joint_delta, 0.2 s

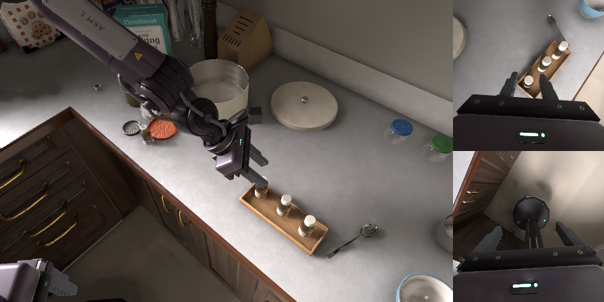R joints 157 13 -112 121 -46 52 -153, 307 14 272, 0 0 -100, 0 -100 0, 110. L joints -42 124 17 109 -21 -7 124, 588 332 100, 62 -11 -77, -16 -99 0, 44. Torso joints 775. Camera 498 -16 645, 3 60 -80, 100 -6 -1

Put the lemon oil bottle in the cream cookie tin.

L463516496491535485503500
